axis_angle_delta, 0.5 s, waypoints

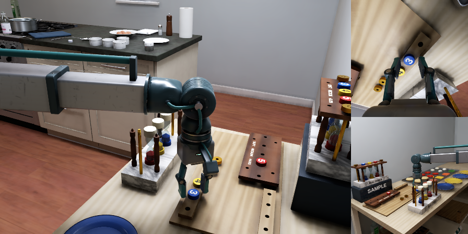R 752 297 43, 0 0 -100, -74 -67 0, 42. Base. Camera 936 -220 488, -37 82 -43, 91 42 1

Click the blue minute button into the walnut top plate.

position: 0.1 0.0 -0.9; gripper: 1.5
